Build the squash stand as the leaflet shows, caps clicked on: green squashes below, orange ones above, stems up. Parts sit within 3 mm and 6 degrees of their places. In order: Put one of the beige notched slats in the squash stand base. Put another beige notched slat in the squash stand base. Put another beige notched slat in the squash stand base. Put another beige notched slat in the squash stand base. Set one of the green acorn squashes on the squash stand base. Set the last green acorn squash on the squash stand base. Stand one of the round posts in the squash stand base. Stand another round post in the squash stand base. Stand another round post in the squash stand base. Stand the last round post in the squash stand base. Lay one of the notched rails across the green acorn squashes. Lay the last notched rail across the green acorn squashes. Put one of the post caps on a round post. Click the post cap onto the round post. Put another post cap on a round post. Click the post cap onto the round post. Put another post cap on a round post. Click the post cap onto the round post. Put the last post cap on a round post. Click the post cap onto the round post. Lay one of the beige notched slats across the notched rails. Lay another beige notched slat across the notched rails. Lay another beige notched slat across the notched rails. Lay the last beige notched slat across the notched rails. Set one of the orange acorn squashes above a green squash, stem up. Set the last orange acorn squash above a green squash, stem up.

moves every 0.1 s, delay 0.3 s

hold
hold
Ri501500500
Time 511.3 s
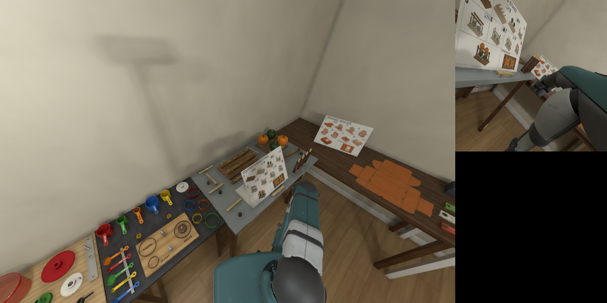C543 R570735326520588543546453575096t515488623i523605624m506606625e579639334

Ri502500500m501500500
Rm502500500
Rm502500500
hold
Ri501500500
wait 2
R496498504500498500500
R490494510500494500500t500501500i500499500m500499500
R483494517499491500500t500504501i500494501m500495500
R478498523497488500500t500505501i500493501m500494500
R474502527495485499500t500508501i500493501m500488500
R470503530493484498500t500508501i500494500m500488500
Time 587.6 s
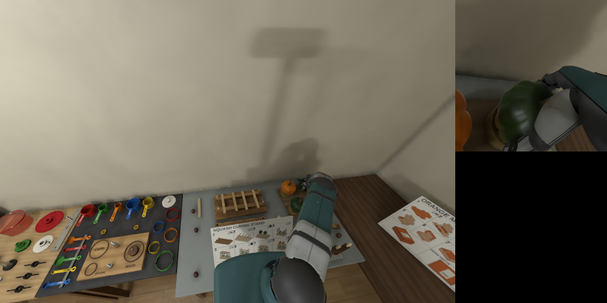C543 R643737411503600505559494580093t516496623i521604624m504603625e589626330

R482459478499496497500
R473459471499495497500
R465464469498493496500i500472500m501485499
R460470471498492496500
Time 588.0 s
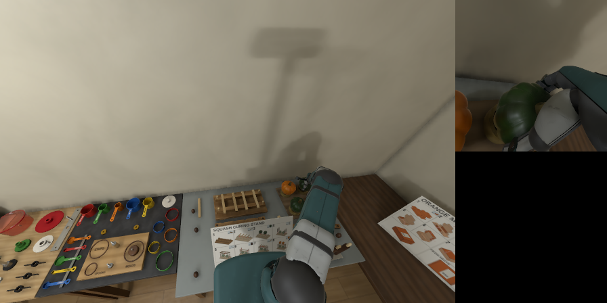C543 R641728407504600504557494582092t516495624i521601625m504602625e589613330

R454477474499492497500
R449483478499492498500
R446490483499491499500
R443496487499490499500
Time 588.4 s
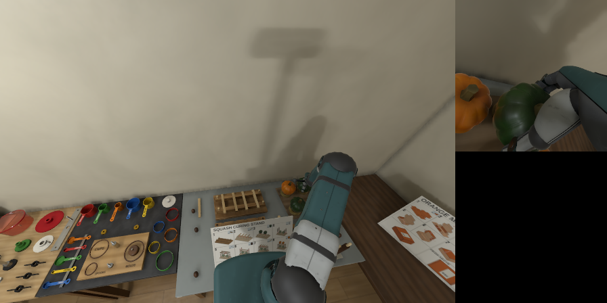C543 R627714395510599503549492587092t517493624i521599624m504600625e584589327

R442500490500490499500
R442502492500490500500
R441504493500490500500
R441505494501489500500
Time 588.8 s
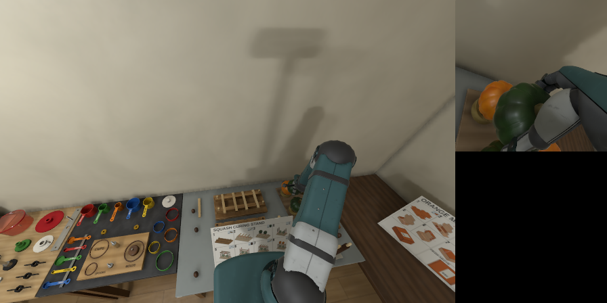C543 R609710388512599504539491592092t517493624i522599624m504600625e575578327

R441506495501489501500t500539501i498473501
R441506496500489501500
R441507497500489501500
R441507497500489502500
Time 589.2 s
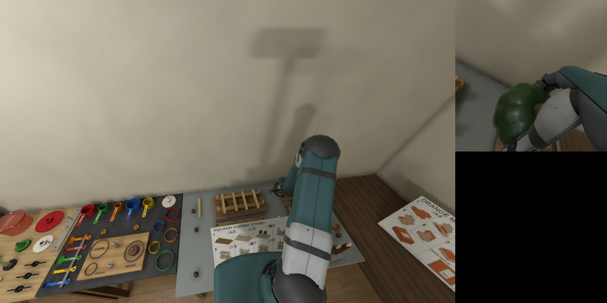C543 R585711385512599507525490596092t517493624i522599624m504600625e565577330

R441508496500489502500
R442508496500489502500
R442509496500489502500
R441509497500489503500
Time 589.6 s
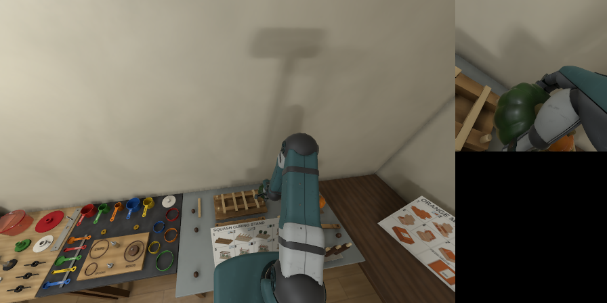C543 R558715383509599509507490599092t517493624i521599624m504600625e552578335

R441509496499490503500t500540501m501486499
R442508496499490503500
R442506497498490503500
R445504498498491503500
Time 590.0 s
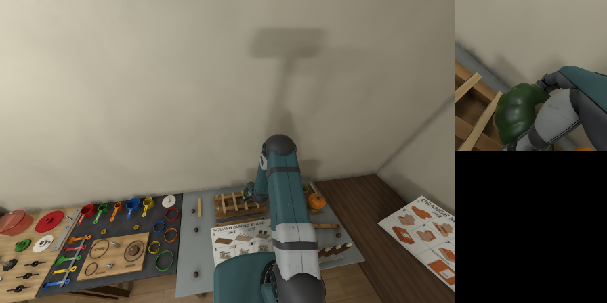C543 R534719382505599510491490599092t517493624i521599624m504600625e538582338

R455505499498494503500
R470507500499496502500
R485505500
R494500499
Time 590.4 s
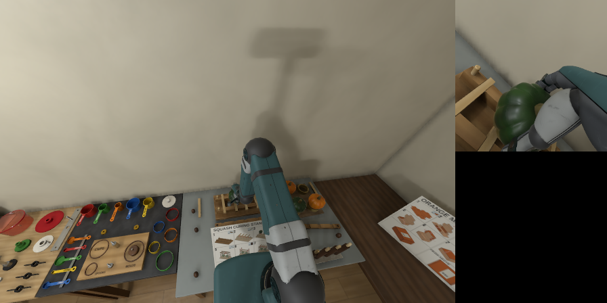C543 R511723381500600508477492597092t516493624i521600624m504600624e524585337

hold
R500498499500500500500
hold
R500500501498500499500
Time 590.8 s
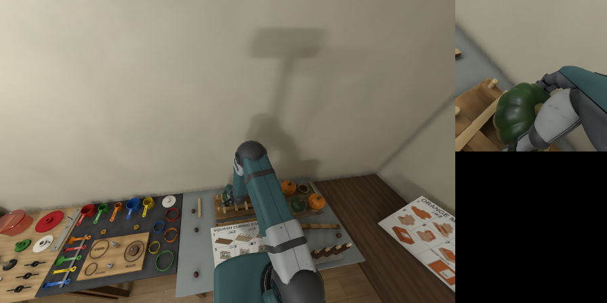C543 R502725381498600507474493596092t516493624i521600624m504600624e519588337

R500501501496499499500
R499501501495499498500
R499501501495499498500t500541501i499473501m502486499
R500500502495499498500
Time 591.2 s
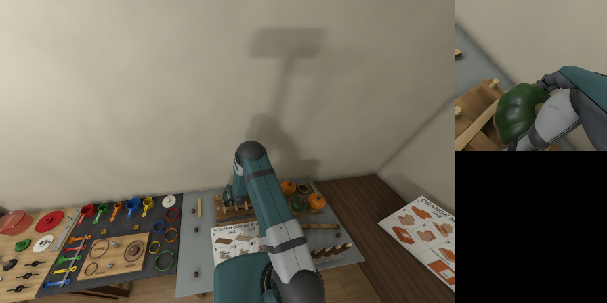C543 R502725381498600505474494596092t516493624i521600624m504600624e519588337

R500500502495499498500
R500501501495499498500
R500503501496499499500
R500507501498500499500
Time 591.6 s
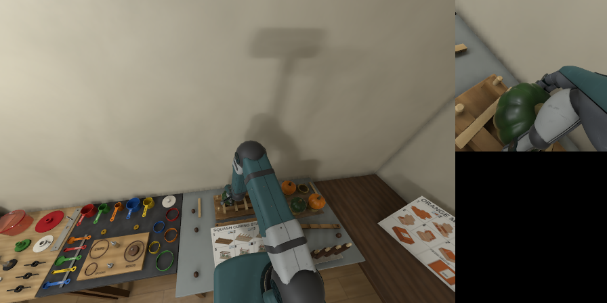C543 R502727381501600498472502596092t516494624i521600624m504601624e519587337

R500510500499500500500
hold
R500501500t502541501
hold
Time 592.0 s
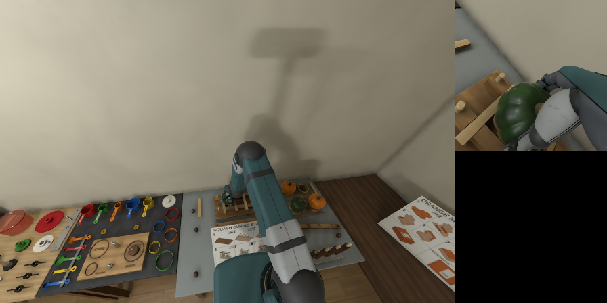C543 R502729382503600492471508595092t515494624i521600624m505601624e518589338

R500500501
R500499500
hold
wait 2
R500498500
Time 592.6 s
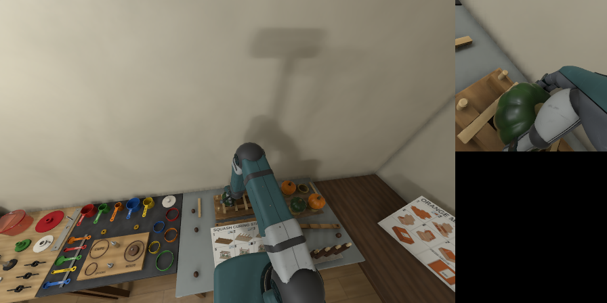C543 R502731381503600492472509595092t515494624i521600624m505601624e518590338

Rt503541501m500485500
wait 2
Rt502537501i498474501
R500500500t501519503i499487502m501493500
Rt499500500i501500500m500501500
Rt499498500i501502500m500502500
